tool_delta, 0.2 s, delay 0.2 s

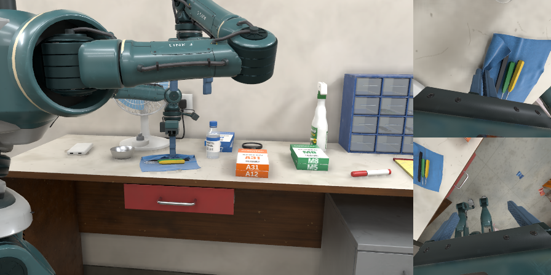R -42 75 906, 0 100 0, 72 0 -69, 110. L -122 343 1277, 0 99 -11, 4 -11 -99, 6. Base. Camera 469, 0 22 98, 100 -1 0

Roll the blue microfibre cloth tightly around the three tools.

R500500500 L499499500500500500499 B500500500
